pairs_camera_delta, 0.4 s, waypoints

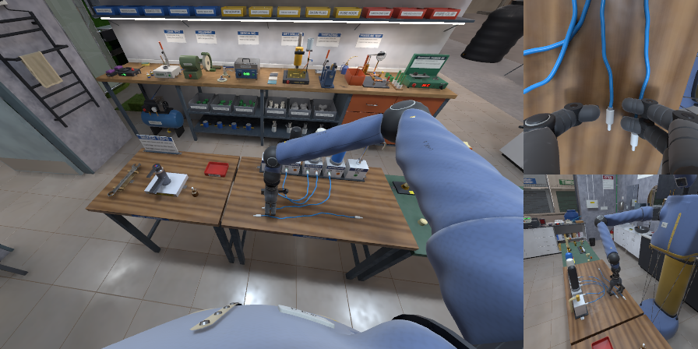R 47 180 968, 0 68 74, -5 74 -67, 31, tips 0 -27 159, 15 26 160, -15 26 160. Base. Camera 858, 0 -68 -74

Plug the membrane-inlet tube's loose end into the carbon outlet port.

position x=-1 y=+17 z=+17 rotation rx=-0.1 ry=+0.4 rz=+0.3 grip=-11 thumb thumb_x=+0 thumb_y=+4 thumb_z=+0 index index_x=+0 index_y=-8 index_z=+0 middle middle_x=+0 middle_y=-8 middle_z=+0 | base forward=+0 left=+1 turn_left=+0.0
